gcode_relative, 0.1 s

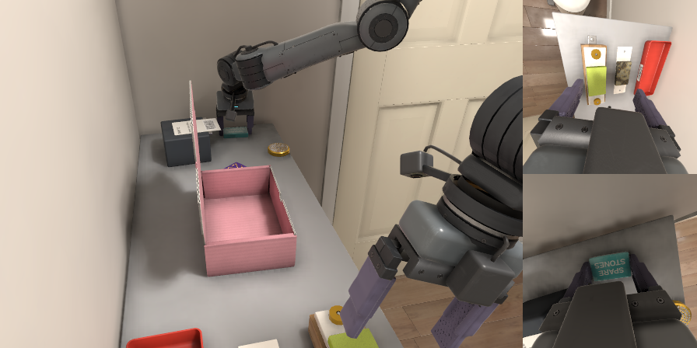R 435 -545 18, -3 -34 -94, -100 9 0, 70. L 397 259 175, 34 1 -94, 93 -13 34, 94. Camera 581 469 497, -18 -83 -52, -98 21 0

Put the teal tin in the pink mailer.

T1 G91 G1 X0.3 Y-0.1 Z-0.1 A0.0 B0.0 C0.0 S58.8
